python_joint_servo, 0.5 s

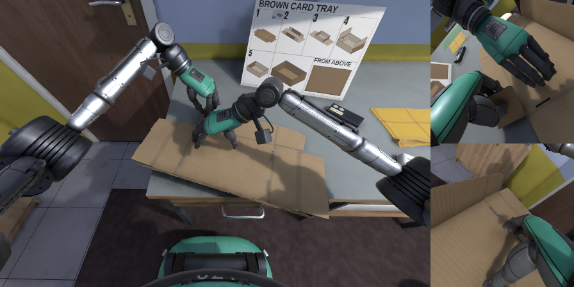R joints 57 37 -55 111 78 -70 -30, 436 -2 814, 1 4 -100, 3 100 4, 96, tips 15 -13 123, 21 106 124, 4 106 125, -13 107 121, -28 104 102. L joints 72 20 -49 72 87 -93 -68, 549 42 849, 1 1 -100, 33 94 1, 0, tips 17 -48 119, 25 -59 126, 4 -57 125, -12 -56 121, -28 -88 110. Torso joints 183. Base. Head 0 44. Camera 167 0 1218, 56 0 -83, 0 -100 0
right.servo_j([1.001, 0.642, -0.965, 1.930, 1.356, -1.223, -0.528])
right.gripper.move(0.096)
right.move_thumb(0.015, -0.013, 0.123)
right.move_index(0.021, 0.106, 0.124)
right.move_middle(0.004, 0.106, 0.125)
right.move_ring(-0.013, 0.107, 0.121)
right.move_little(-0.028, 0.104, 0.102)
left.servo_j([1.248, 0.354, -0.848, 1.253, 1.525, -1.625, -1.188])
left.gripper.move(0.000)
left.move_thumb(0.017, -0.048, 0.119)
left.move_index(0.025, -0.059, 0.126)
left.move_middle(0.004, -0.057, 0.125)
left.move_ring(-0.012, -0.056, 0.121)
left.move_little(-0.028, -0.088, 0.110)
torso.move(0.183)
base.move(0.000, 0.000, 0.000)
head.move(0.001, 0.767)

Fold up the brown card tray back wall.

right.servo_j([1.004, 0.629, -0.972, 1.927, 1.347, -1.223, -0.520])
right.move_index(0.022, 0.106, 0.124)
right.move_ring(-0.013, 0.106, 0.121)
right.move_little(-0.028, 0.104, 0.103)
left.servo_j([1.243, 0.367, -0.843, 1.262, 1.526, -1.626, -1.185])
left.move_thumb(0.018, -0.069, 0.107)
left.move_index(0.020, -0.039, 0.117)
left.move_middle(0.004, -0.048, 0.121)
left.move_ring(-0.012, -0.052, 0.119)
